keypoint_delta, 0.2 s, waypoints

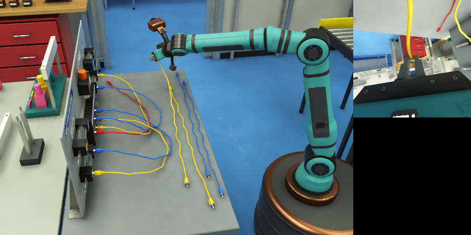R -115 789 1520, -58 57 57, -70 0 -71, 14. Camera 1803, 0 61 79, 100 0 0

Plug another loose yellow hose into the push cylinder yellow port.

R467454498446500438477500450
